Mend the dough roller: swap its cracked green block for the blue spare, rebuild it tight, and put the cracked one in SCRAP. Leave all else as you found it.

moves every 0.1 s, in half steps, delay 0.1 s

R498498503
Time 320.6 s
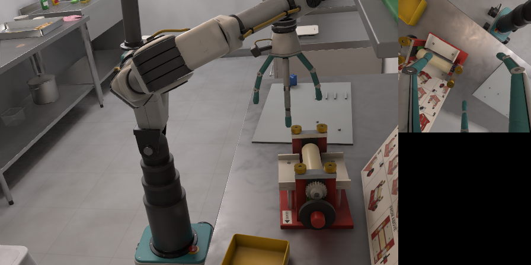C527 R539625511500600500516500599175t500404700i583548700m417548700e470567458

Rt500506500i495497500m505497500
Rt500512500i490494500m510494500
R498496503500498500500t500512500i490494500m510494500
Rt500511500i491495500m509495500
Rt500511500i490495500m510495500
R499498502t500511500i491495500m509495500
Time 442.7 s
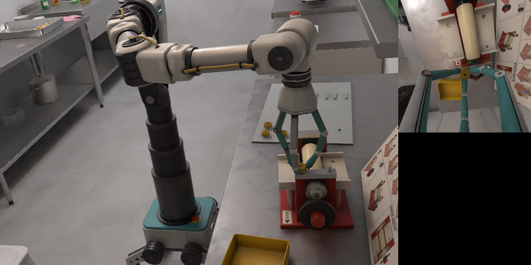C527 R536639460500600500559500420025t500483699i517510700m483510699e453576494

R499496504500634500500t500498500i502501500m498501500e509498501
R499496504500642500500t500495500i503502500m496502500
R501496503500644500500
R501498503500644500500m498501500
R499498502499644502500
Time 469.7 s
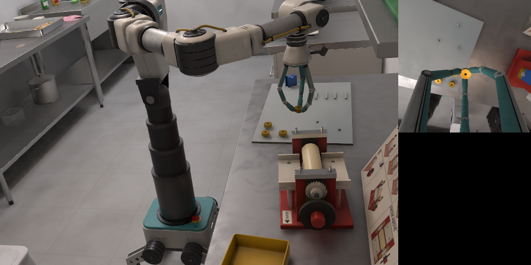C527 R557654565499600499450499414021t500485698i516509700m486509699e489581511

R509596569501534498500
R505588547501526498500
R502572526501518498500
R501550510
R499532504
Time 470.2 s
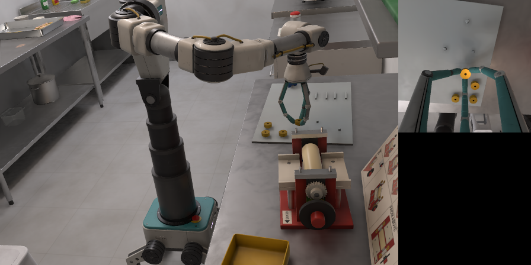C527 R559672577500600500434500425021t500485699i516509700m486509699e494589516

R498514503t501512496i475488489
R498506503t501509497i481491492m516493494
Rt500503499i493497498m505498498
R499498502500498500500t500499500i501500500m499500500
Rt500499500i501501500m499501500
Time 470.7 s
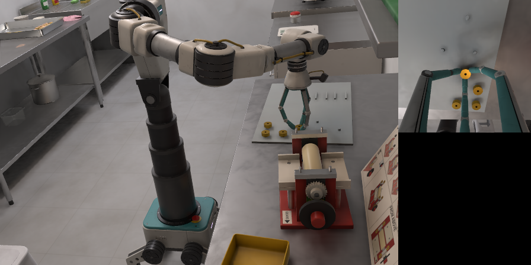C527 R559676577500600500433500426022t500484699i516509700m486509699e494591517

Rt500498500i502501500m499501500
Rt500498500i502501500m499501500
Rt500495500i503502500m496502500
hold
Rt500497501m497501500
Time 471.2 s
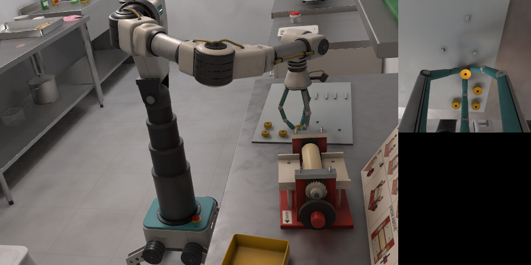C527 R559676577500600500433500426031t500479699i520512700m482511699e494591517

Rt500498501
Rm499500500
hold
R499498502i499500500
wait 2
R497482501t500495500i504502500m496502500
R497464498498498499500t500494500i505503500m495503500
R497440483498492499500
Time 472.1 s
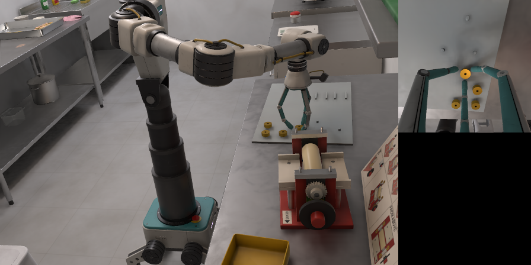C527 R559675577500600500433500426040t500473700i523513700m477513700e494591517

R494428465500486500500m498501500
R493418438500482500500
R491416417500480500500
R488416403499478502500
R487418397499478502500e441462458
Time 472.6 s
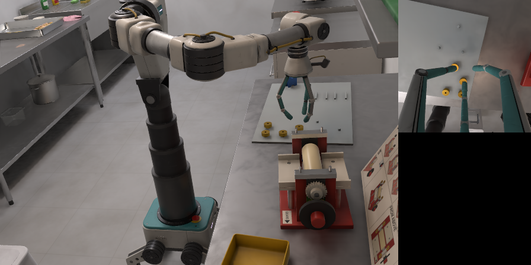C527 R558660566501600500442500419046t500470700i525515700m475515700e489584511

R487422393499478502500e442464461
R488426391500478500500e442468464
R487430390500478500500e443476467
R488432389500476500500e445480471
R487436386499476502500e449478476
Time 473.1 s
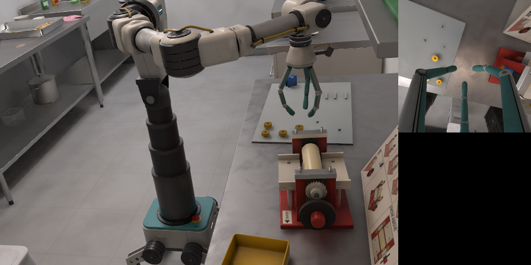C527 R555643540500600500457501410046t500470700i525515700m475515700e475576502

R487438386497476501500
R487444383497476501500
R485452382498476499500
R486464387500476500500
R488478398500476500500
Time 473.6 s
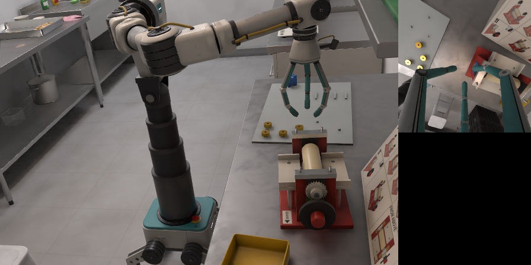C527 R553633517500600500472500404046t500470700i525515700m475515700e467573499

R491498427499478502500
R494512455497484501500
R496514481497490501500
hold
hold
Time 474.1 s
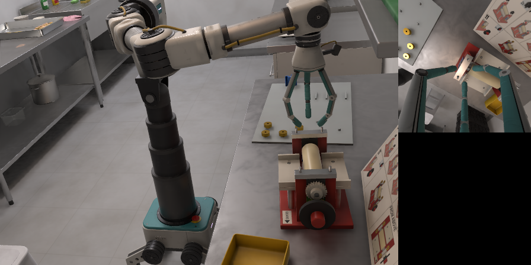C527 R552634504500600500485500401046t500470700i525515700m475515700e464573497

hold
hold
R498510503e498520499
R498522503e497522498
R497534505
R499536504
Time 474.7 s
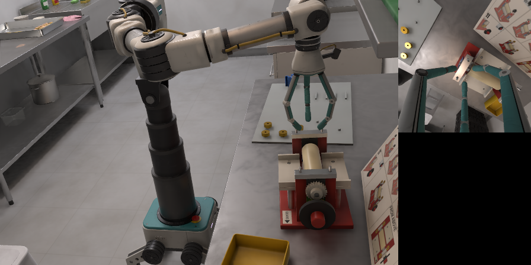C527 R552637504500600499485499401046t500470700i525515700m475515700e464575497

R497534505501500498500
R498528503
R498516503
hold
R498500503
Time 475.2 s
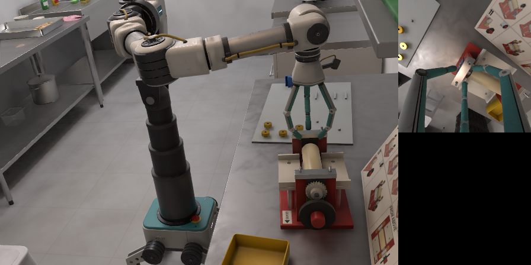C527 R552643504500600500485500401046t500470700i525515700m475515700e463578497

Rt500504500i497498500m503498500
Rt500506500i495497500m505497500
Rt500506500i495497500
Rt500506500i495497500m505497500
Rt500506500i495497500m504497500
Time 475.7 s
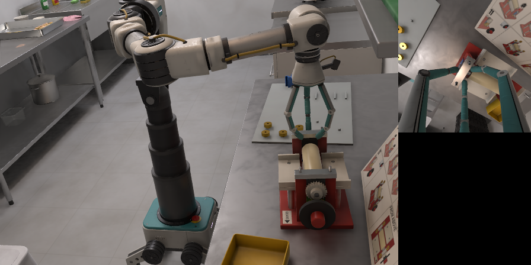C527 R552643504500600500485500401035t500477700i520512700m479512700e463578497

Rt500506500i495497500m505497500
Rt500500499i495496500m500500499
Ri495496499
Ri494495499m499500500
Rt500507499i496497498m504497499
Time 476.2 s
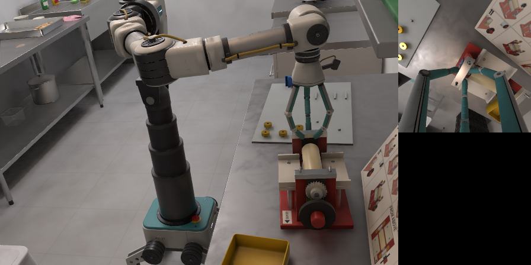C527 R552643504500600500485500401028t500477700i514510700m481511699e463578497

Rt500511498i493494497m510494498
Ri494494497
Ri495492497m505495498
Rt500508498m501495499
Rm500494499
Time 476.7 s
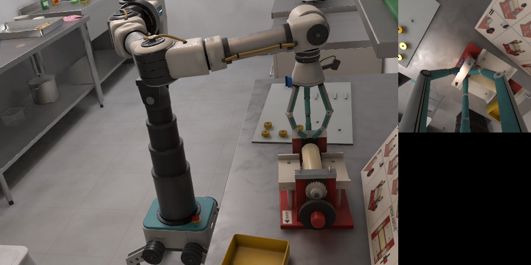C527 R552643504500600500485500401022t500479700i512510699m487510698e463578497

Ri497492498
Ri494494497m504495498
hold
hold
R498478503
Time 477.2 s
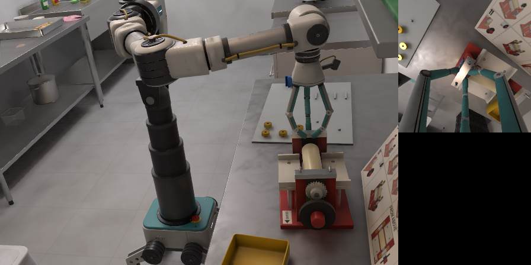C527 R552643504500600500485500401021t500479700i510510698m488510698e463578497

R498460503i497493499
R498444506
R499440516i496494498
R499452540
R502470569
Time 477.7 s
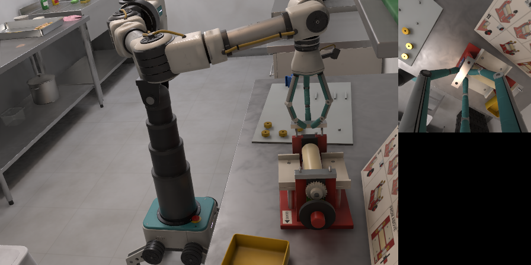C527 R552634506500600500485500401021t500479700i509510698m488510698e464575497

R503494600
R502512619
R503526629
R502534631e539510517
R502540631e544512520
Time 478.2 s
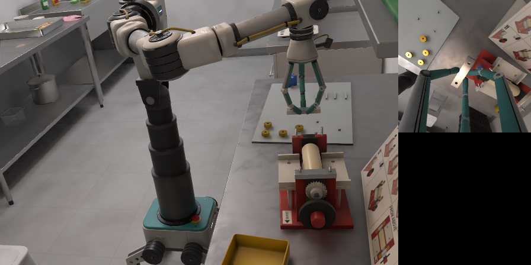C527 R553636527501600500485500401021t500479700i509510698m488510698e468576499

R503544629e543514522
R504548628e548518525
R502550626
R502554626
R502554624
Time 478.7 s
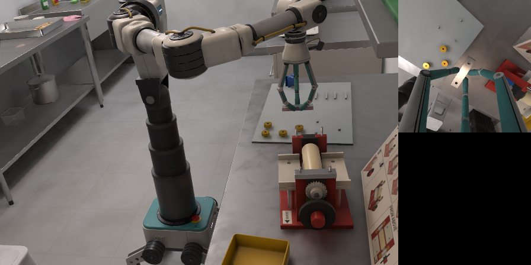C527 R554647556500600500485500401021t500479700i509510698m488510698e481579506

R503558622i497493499
R501560621
R502564619
R502568616
R502572609
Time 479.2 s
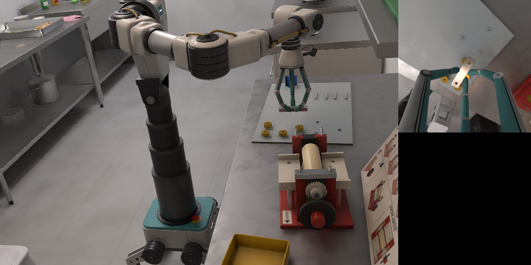C527 R554659578500600500485500401021t500479700i509510699m488510698e492585514

R502574595
R499568569
R498558542
R498544521e508518513
R499528509i497492497
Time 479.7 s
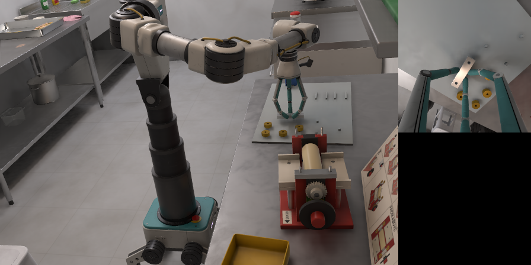C527 R555674594500600500485500401021t500479700i509510699m488510698e501593524

R498514503
R499506502t500506498i498494498m502496499
Rt500502499i499498500m501499500
Rt500499500i500501501m499500500
Rt500499500i501501501m499501500
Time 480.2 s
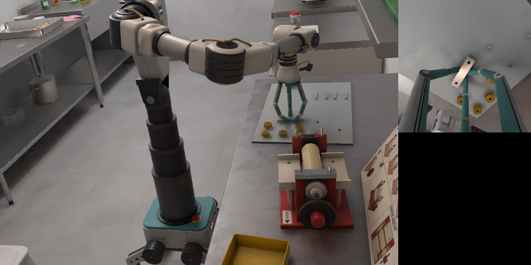C527 R555677594500600500485500401022t500478700i510510699m488510698e502594524

Rt500498500i502501500m498501500
Rt500498500i503501500m497501500
Rt500495500i507503500m494502500
Rt500493500i513505500m490504501
Rt500495500i512503500m491503501
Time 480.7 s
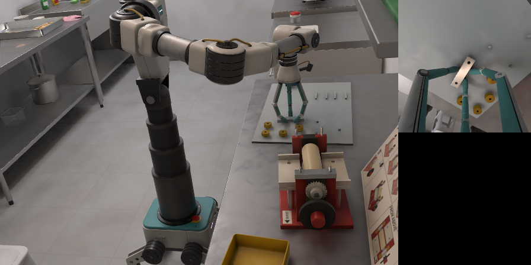C527 R555677594500600500485500401033t500473700i515513699m483512698e501594524

Rm494502501
hold
R499486502
R499468502m499500500
R497442491
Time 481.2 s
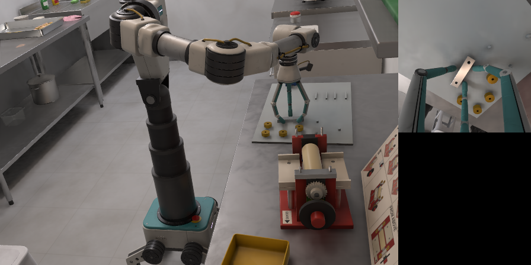C527 R555676594500600500485500401047t500470700i525515699m475515699e501593524

R496420473
R494406448
R492404422
R491410402
R489418390
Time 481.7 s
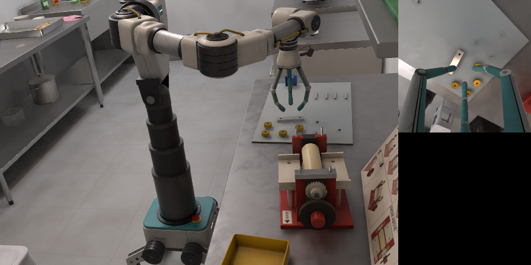C527 R554658583501600500485500401047t500470700i525515699m474515699e495585516

R488426384
R489434380
R488440377
R489444375
R488448374
